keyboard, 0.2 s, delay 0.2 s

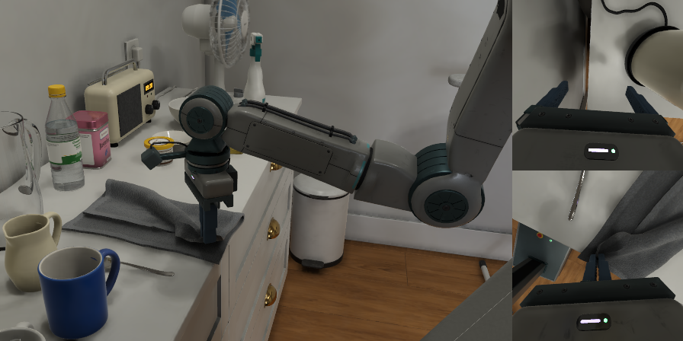R -68 430 722, 0 100 0, -39 0 92, 4. L -422 308 -5, 0 100 0, 22 0 98, 110. Camera 1266, 1 40 92, 100 -3 0

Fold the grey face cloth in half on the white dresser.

R> s4 x4
